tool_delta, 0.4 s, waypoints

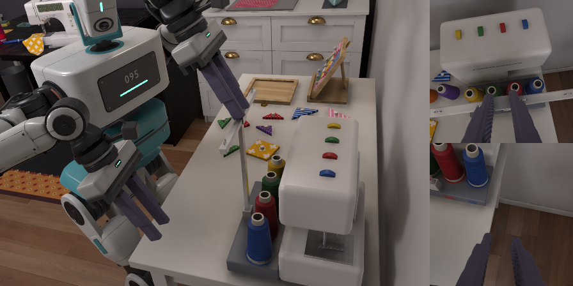R -167 523 503, 41 91 -11, -26 0 -97, 30. L 9 363 644, 43 89 -14, -32 0 -95, 24. Base. Camera 703, -6 56 82, 99 11 0

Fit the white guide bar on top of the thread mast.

R500500500 L496500508500500500476 B500500500
